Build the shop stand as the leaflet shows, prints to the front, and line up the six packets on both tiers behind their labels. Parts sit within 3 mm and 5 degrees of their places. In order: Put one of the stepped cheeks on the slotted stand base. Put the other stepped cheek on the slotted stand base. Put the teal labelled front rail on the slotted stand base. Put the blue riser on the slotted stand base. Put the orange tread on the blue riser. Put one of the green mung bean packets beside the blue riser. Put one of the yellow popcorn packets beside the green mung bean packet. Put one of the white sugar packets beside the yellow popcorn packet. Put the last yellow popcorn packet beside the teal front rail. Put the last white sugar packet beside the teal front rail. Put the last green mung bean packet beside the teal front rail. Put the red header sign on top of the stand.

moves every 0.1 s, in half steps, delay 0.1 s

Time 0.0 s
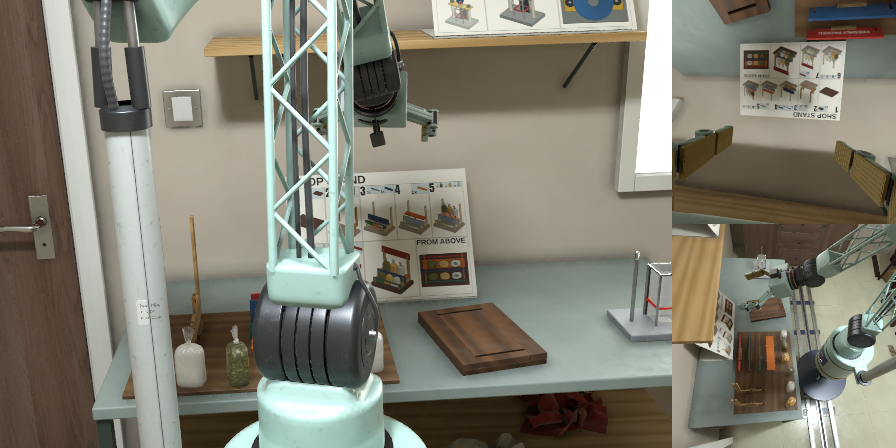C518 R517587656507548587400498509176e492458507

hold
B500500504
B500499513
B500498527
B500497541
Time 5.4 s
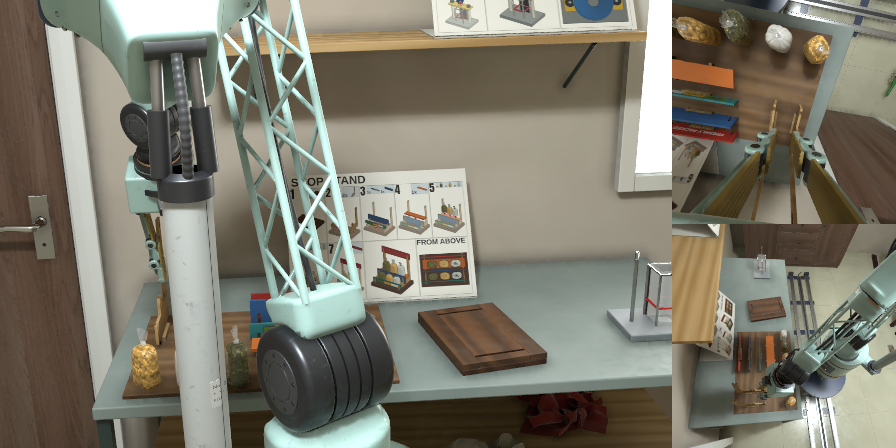C518 R413647631496594533400499491028e462478540

R469540519502502500500
R493524508
hold
hold
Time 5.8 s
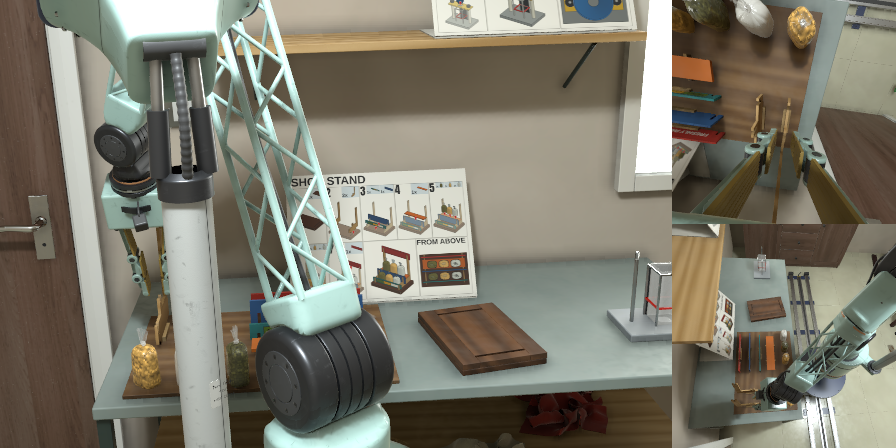C518 R405655636499594534400501494028e452483549

hold
R500504500
R499528504
R498552509
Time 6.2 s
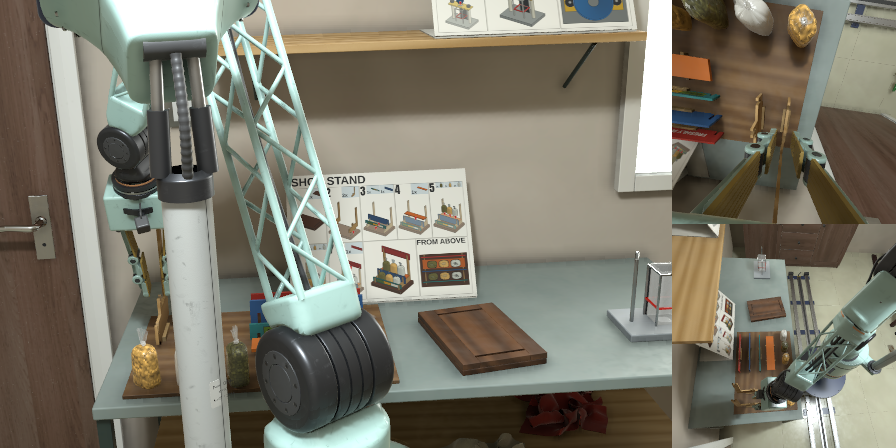C518 R405655636498594534400500493028e452483549

R497568513
R498566511
R498550509
R499532504
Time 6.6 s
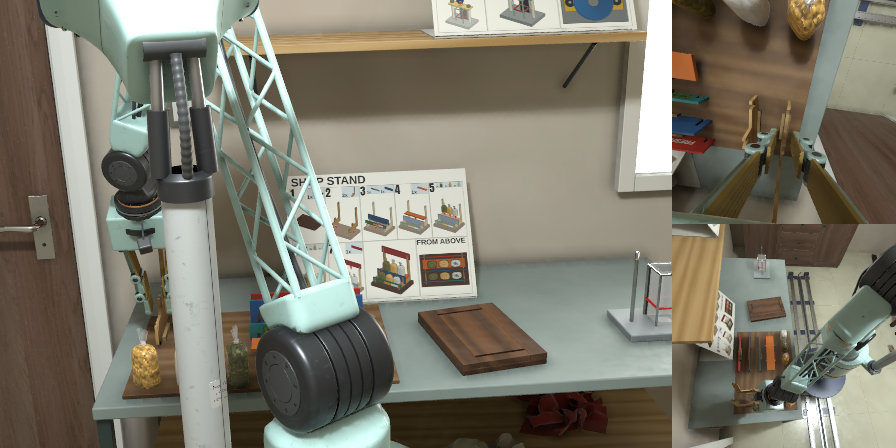C518 R405667638498594534400500493028e445489558

R500514500
hold
hold
R500498500500500500472
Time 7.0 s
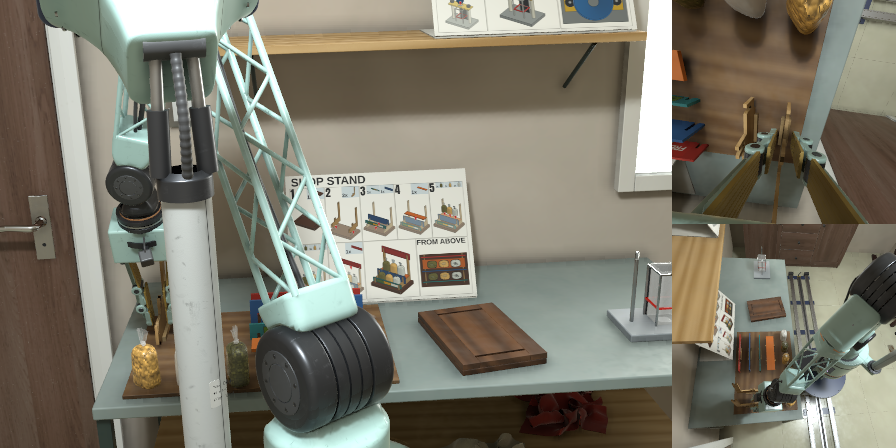C518 R405672638498594534400500493028e443491562

hold
hold
hold
hold
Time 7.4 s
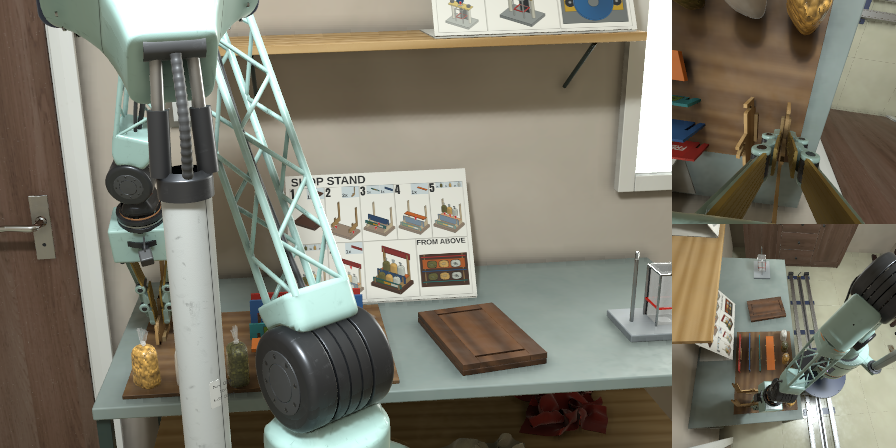C518 R405672638498594534400500493007e443491561

hold
hold
hold
R502474500
R505446495500502502500
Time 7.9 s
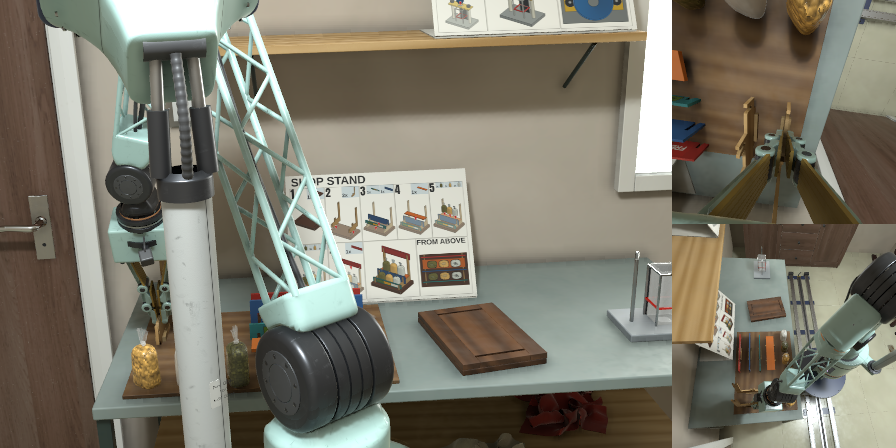C518 R405672638498594534400500493005e443491561

R519418476499506504500
R531412461500512508500
R551412451500518510500
R566422454500522510500
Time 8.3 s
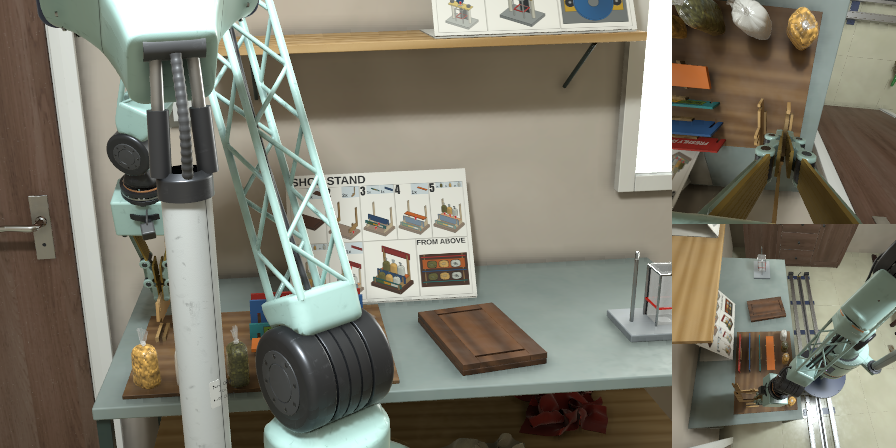C518 R409655633496594535400496499005e453483549

R586440470498526509500
R600458487496528509500
R612480507493530508500
R616492517493530506500
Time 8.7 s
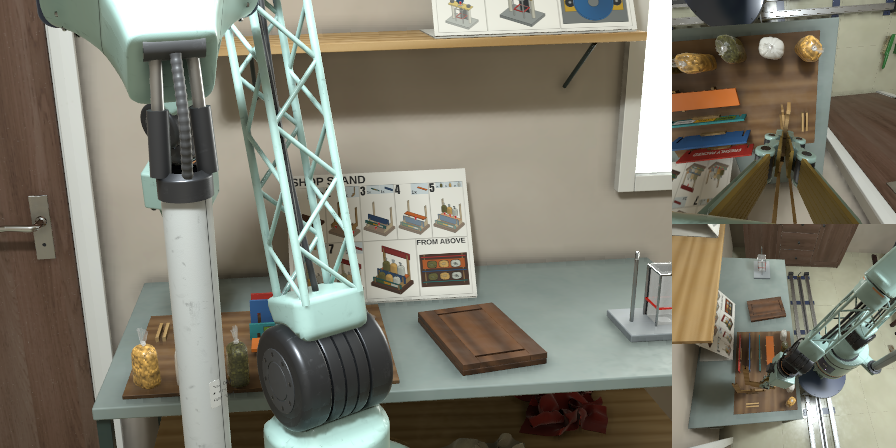C518 R427644627493593535402487517005e470475533

R619502522495530503500
R619504522496532501500
R619506524498532498500
R618508527497530496500
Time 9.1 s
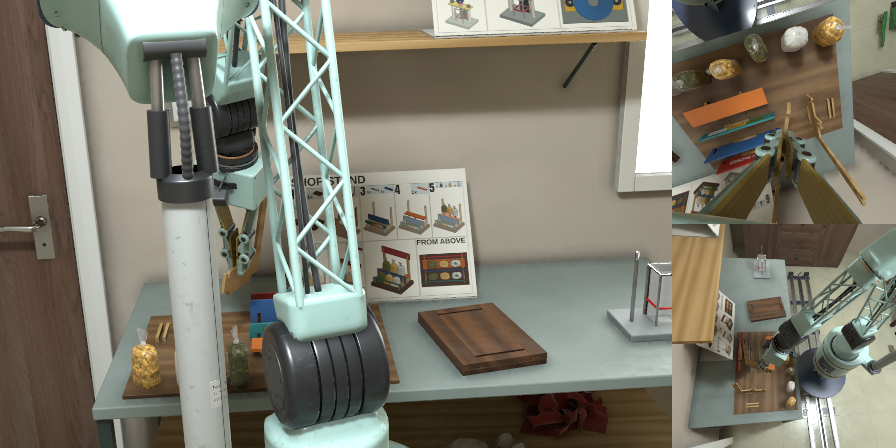C518 R450644631495594532409482537005e479474531

R618510527497530496500
R617510525497530496500
R619512524497532496500
R619512524499532494500
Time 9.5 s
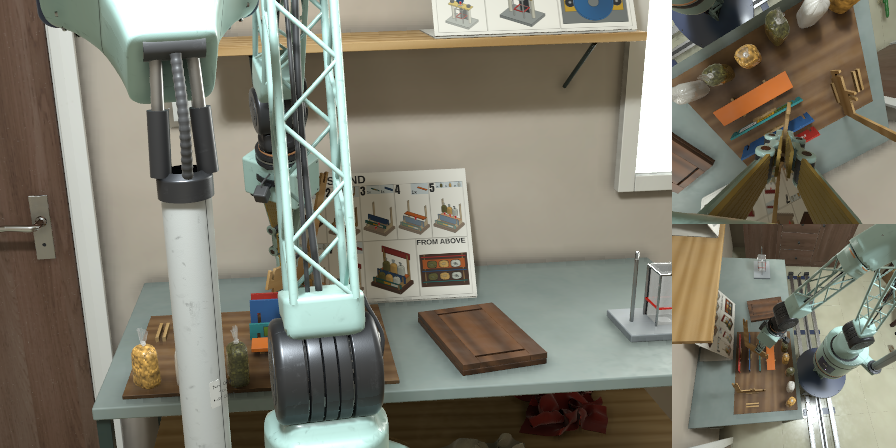C518 R474646636499595530418482555005e485474535

R619514524499532494500
R619516524498530492500
R619516524498530492500
R619516524498532490500
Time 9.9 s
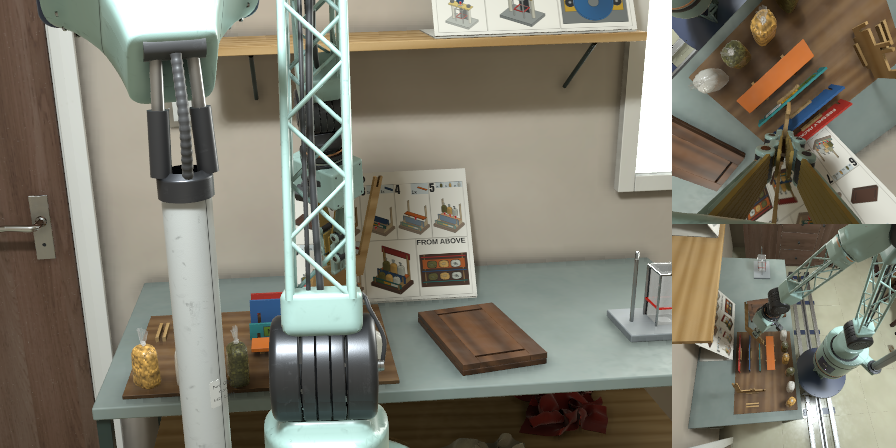C518 R497648640506596528431483571005e491476541

R619516524498532490500
R619516524496532489500
R619516522496530489500
R619518522495532487500
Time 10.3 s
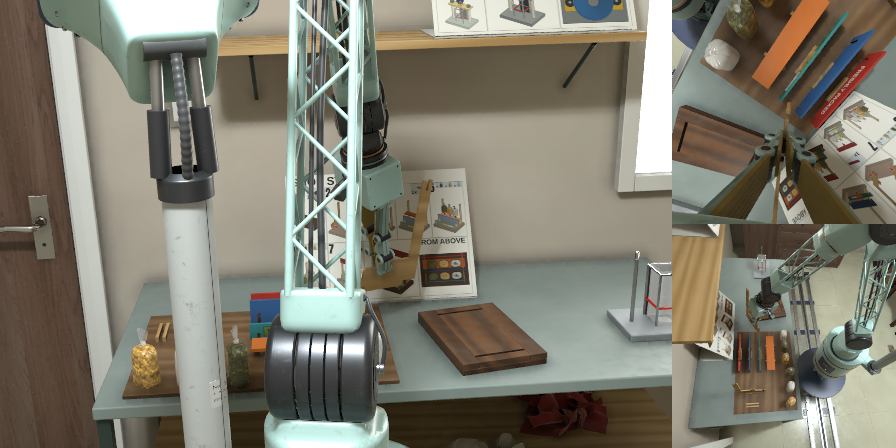C518 R521652645514596523448487584005e498479550

R619520524495532485500
R617526525492532481500
R609536522492528481500
R596544519494526481500
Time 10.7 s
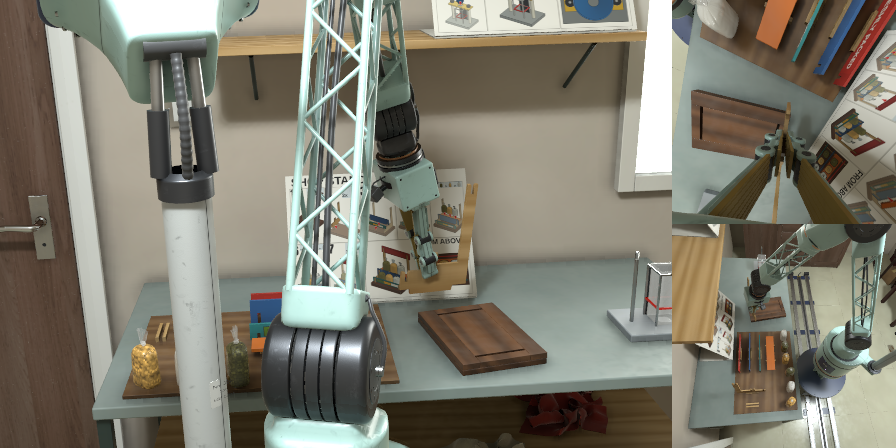C518 R544656649524596514466495594005e506484561

R566546513497518484500
R534542507498510488500
R511526502
R502512502
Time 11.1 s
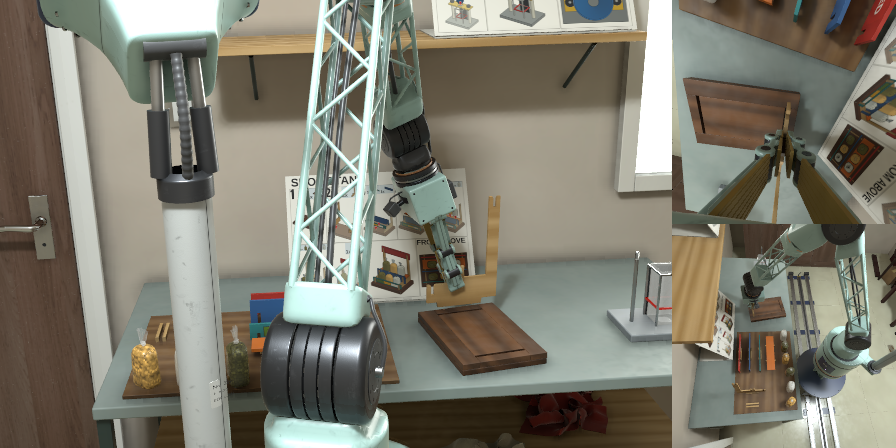C518 R556665651532594508477500597005e511491575

hold
hold
hold
hold
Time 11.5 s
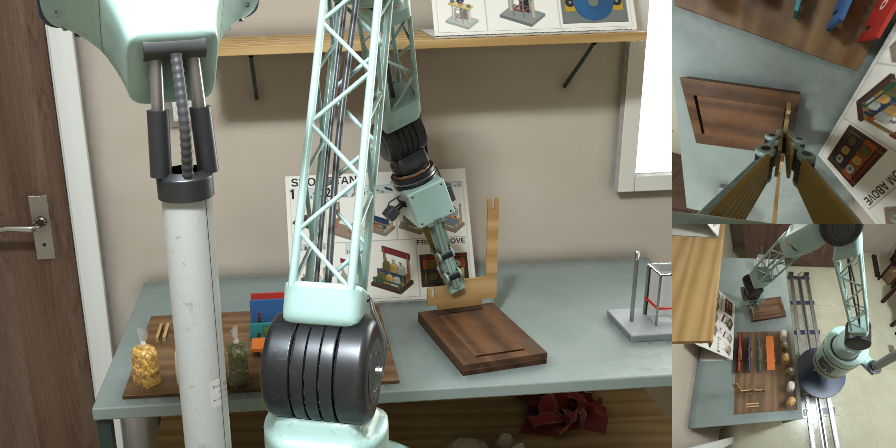C518 R556665651533594508476500597005e510491576

R504506497500500502500
R503512495
R503514495500500502500
R500510498
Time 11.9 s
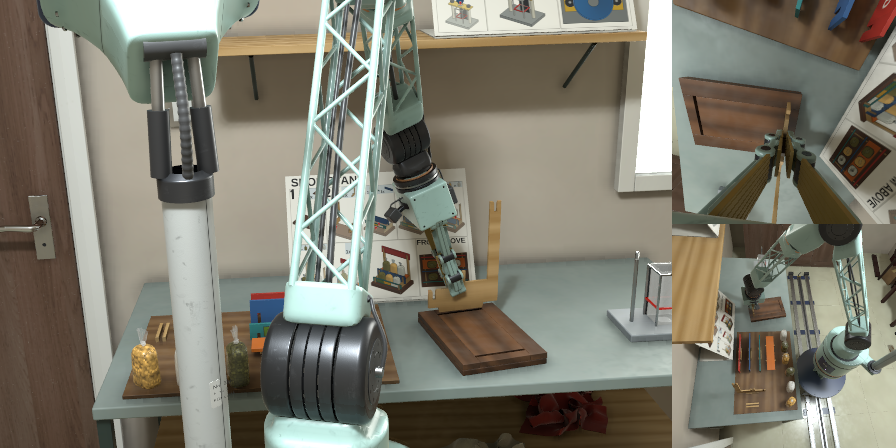C518 R556667651532594508477500597005e511492576

R500506500
R498502502
R498502502
R498502502
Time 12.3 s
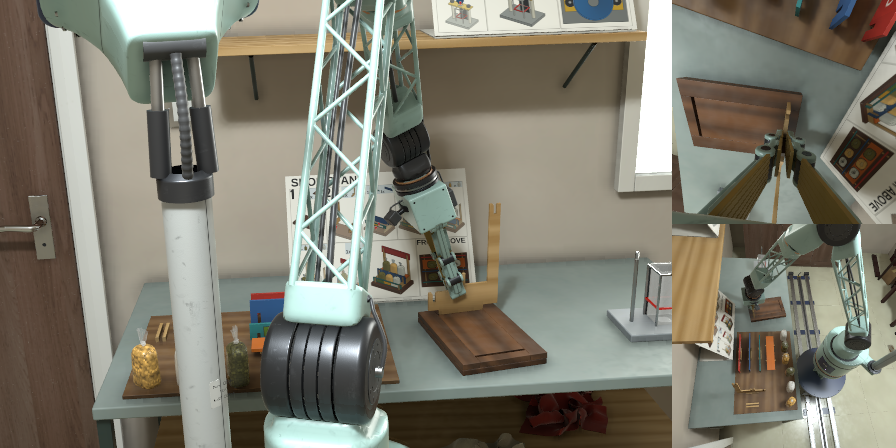C518 R556668651533594508477500597005e512492577

R501502504
hold
R500502502
R500504500
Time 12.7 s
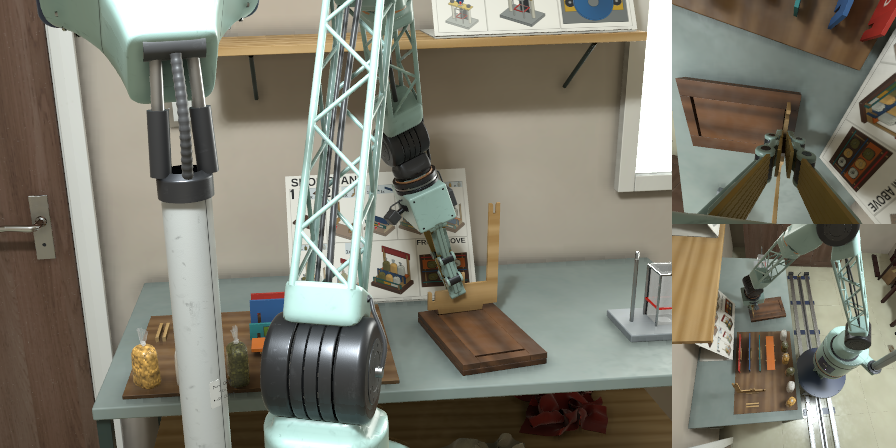C518 R556668651533594508477500597005e512492578

R500506500
R500510498500500500500
R499514496
R499518496
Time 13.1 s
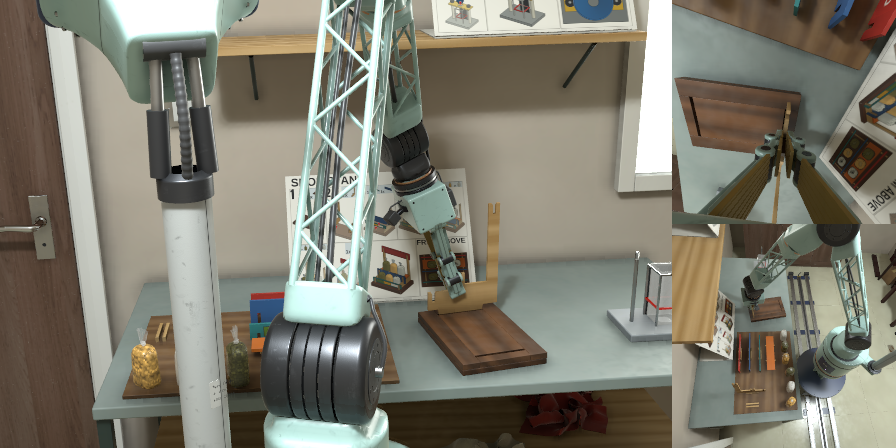C518 R556668651533594508477500597005e511492578

R500518498498500500500
hold
hold
hold
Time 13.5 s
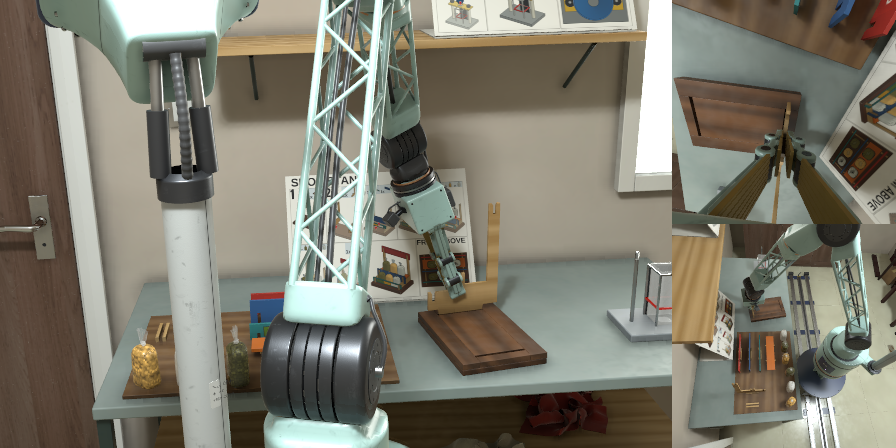C518 R556668651534594508477500597005e511492578

R499508496
R499498496
R500490498
R502484500
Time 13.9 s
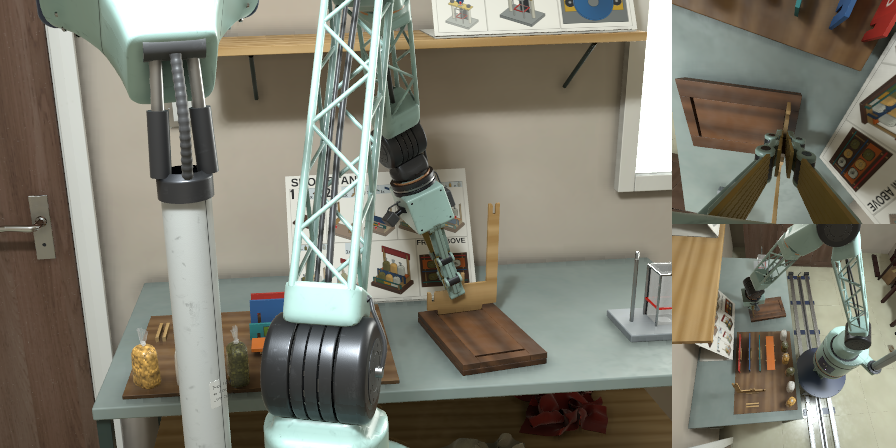C518 R556668651534594508477500597005e511492578

hold
hold
hold
hold
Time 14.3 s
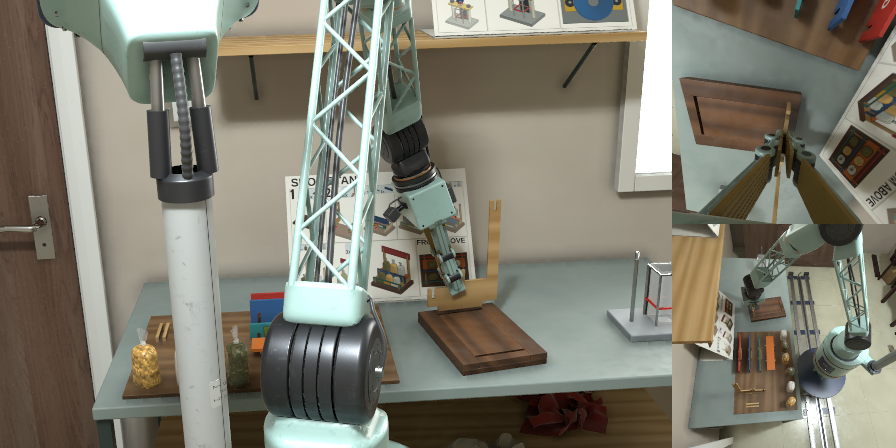C518 R556666651533594508477500597005e511491576

R500502498
R501508496500498502500
R501510496
R502508498
R498504500
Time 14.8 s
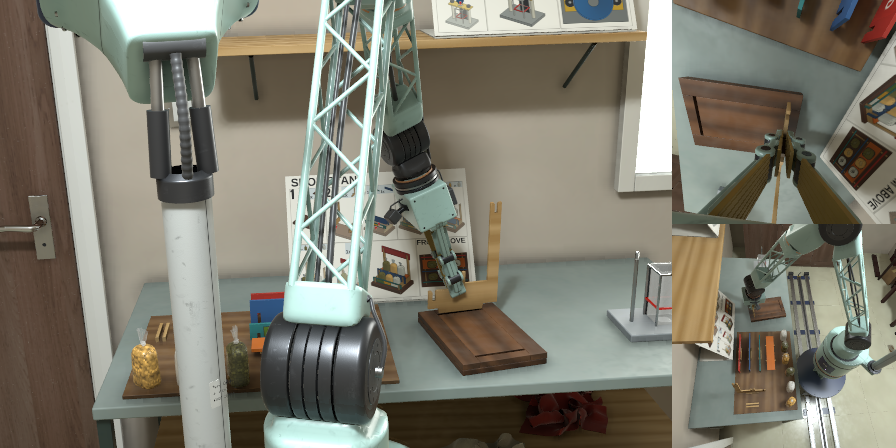C518 R556667650532594508476500597005e511492576

R498502502
hold
R500502502
R500502502
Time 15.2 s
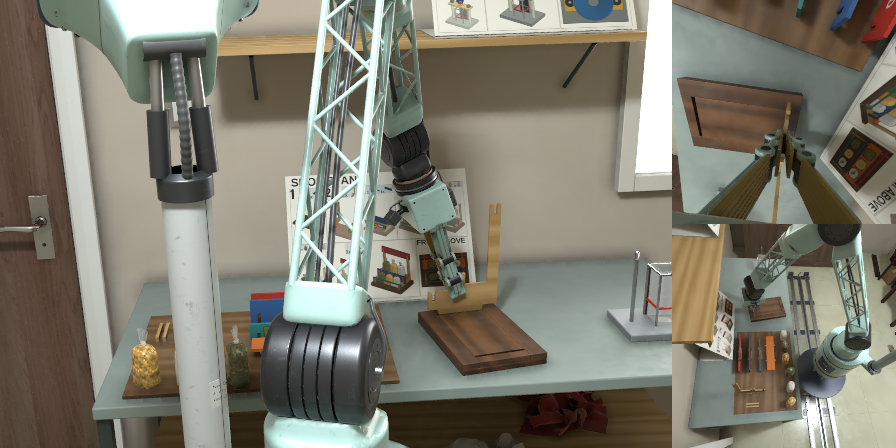C518 R556668651533594508476500597005e511492577

R499502504
hold
hold
R500500502
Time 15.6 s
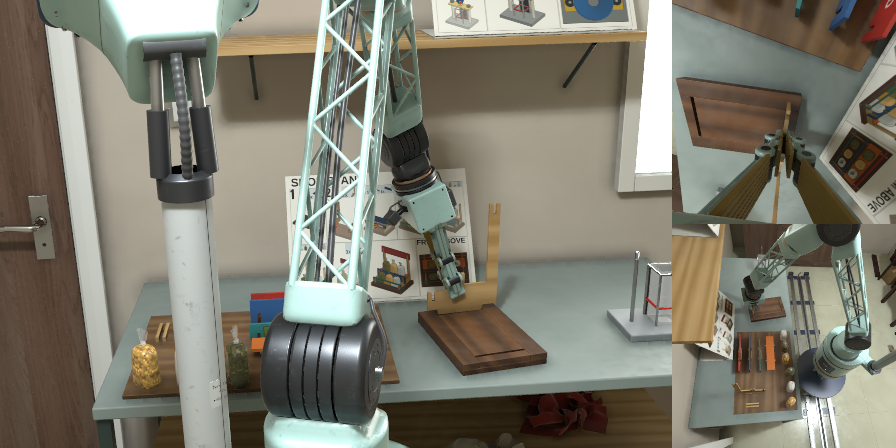C518 R556668651533594508476500597005e511492578

R501500504
R499500504500500500500
hold
R498504502
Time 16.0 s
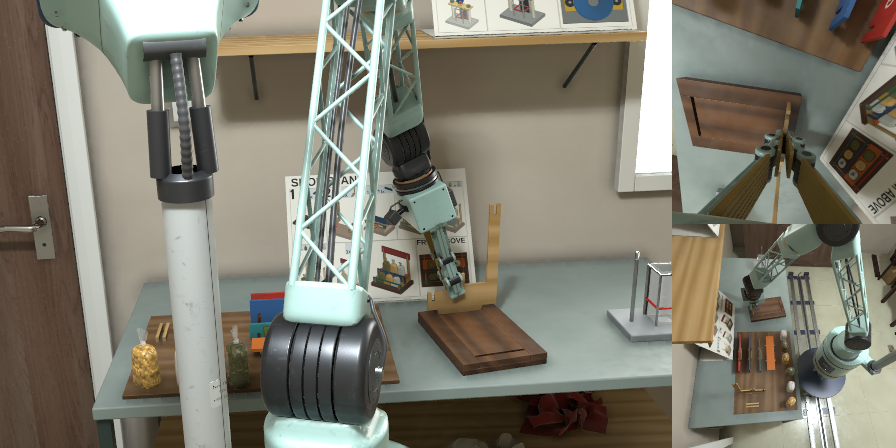C518 R556668651532594507476501597005e512493578

R500508498504500497500
R500510498
R500508498
hold
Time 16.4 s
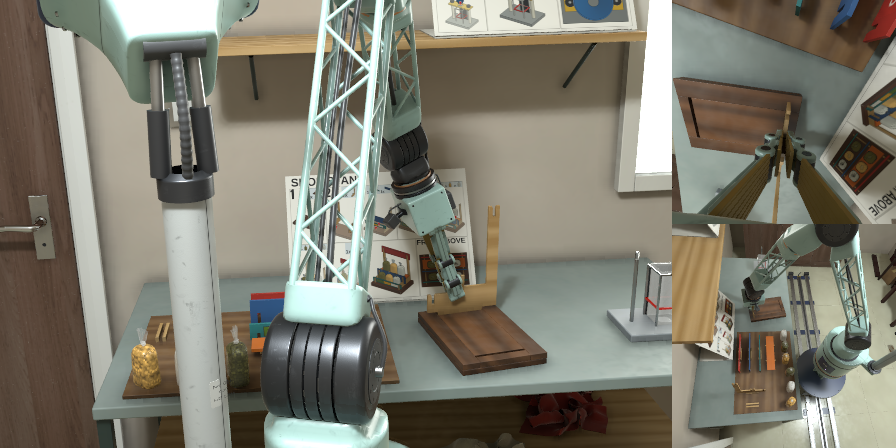C518 R556669651533594508476500597005e511493579

hold
hold
R500504500
R500506500500500500510
